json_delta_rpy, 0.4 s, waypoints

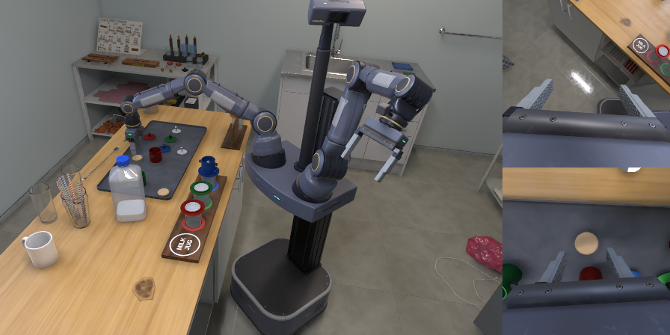R 527 -561 66, 0 1 -100, -62 -79 0, 66. L 274 456 470, 56 -4 -83, -8 -100 0, 110. Base. Camera 1010 888 992, -52 -63 -57, -80 60 6

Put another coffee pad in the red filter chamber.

{"right": {"position": {"x": 1.9, "y": -2.7, "z": -46.9}, "rotation": {"roll": -0.2, "pitch": -0.2, "yaw": 0.5}}, "left": {"position": {"x": -0.4, "y": 0.5, "z": -0.1}, "rotation": {"roll": -0.1, "pitch": 0.0, "yaw": 0.0}}}
